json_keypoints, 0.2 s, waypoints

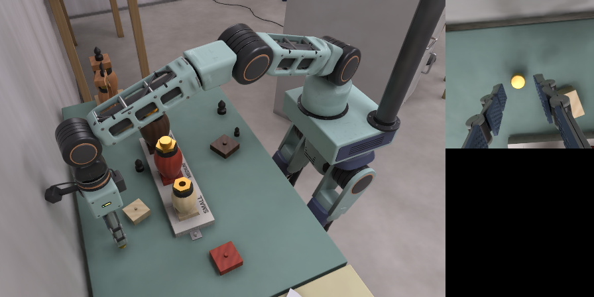R 688 147 973, -1 0 -100, 18 -98 0, 43. Base. Camera 633 652 1673, -28 -65 -70, -92 40 0
{"arm": {"points": [689.4, 147.2, 1092.7, 682.7, 178.5, 972.8, 694.1, 116.2, 972.6]}, "base": [0.0, 0.0, 0.000]}

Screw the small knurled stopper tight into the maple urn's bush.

{"arm": {"points": [689.8, 148.0, 1082.7, 683.1, 179.5, 962.8, 694.4, 117.1, 962.5]}}
